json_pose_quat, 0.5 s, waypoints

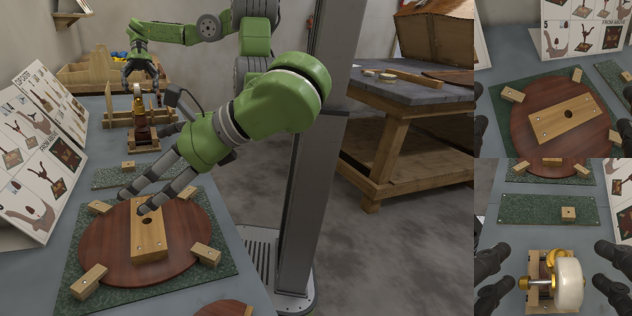R 514 -88 223, -26 66 -70, 89 45 10, 78, tips 18 -47 147, 18 47 147, -18 48 147, -18 -47 147. L 209 493 252, 80 -13 -58, -1 -98 21, 126, tips 18 74 147, 18 -74 147, -18 -74 147, -18 74 147. Base. Camera 27 859 484, 11 -87 -48, -99 -15 4
{"right": {"position": [0.514, -0.088, 0.223], "rotation": [0.303, -0.468, -0.795, -0.240], "gripper": 0.078, "thumb": [0.018, -0.047, 0.147], "index": [0.018, 0.047, 0.147], "middle": [-0.018, 0.048, 0.147], "ring": [-0.018, -0.047, 0.147]}, "left": {"position": [0.209, 0.493, 0.252], "rotation": [0.097, 0.888, 0.046, 0.446], "gripper": 0.126, "thumb": [0.018, 0.074, 0.147], "index": [0.018, -0.074, 0.147], "middle": [-0.018, -0.074, 0.147], "ring": [-0.018, 0.074, 0.147]}, "base": [0.000, 0.000, 0.000]}

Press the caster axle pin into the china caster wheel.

{"right": {"position": [0.515, -0.089, 0.226], "rotation": [0.315, -0.480, -0.788, -0.224], "gripper": 0.038, "thumb": [0.018, -0.025, 0.147], "index": [0.018, 0.026, 0.147], "middle": [-0.018, 0.040, 0.147], "ring": [-0.018, -0.041, 0.147]}, "left": {"rotation": [0.098, 0.888, 0.046, 0.447]}}
